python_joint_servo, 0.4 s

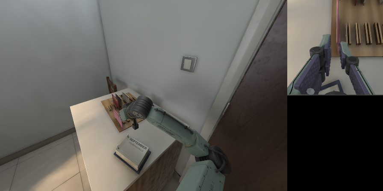R joints 43 72 -60 136 72 -84 38, 644 226 162, 45 59 -67, 74 -67 -8, 14. Torso joints 617. Base. Camera 245 18 551, 85 17 -50, 20 -98 0
arm.servo_j([0.747, 1.264, -1.039, 2.367, 1.249, -1.460, 0.657])
arm.gripper.move(0.014)
torso.move(0.617)
base.move(0.000, 0.000, 0.000)

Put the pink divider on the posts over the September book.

arm.servo_j([0.738, 1.280, -1.097, 2.394, 1.138, -1.449, 0.668])
torso.move(0.618)
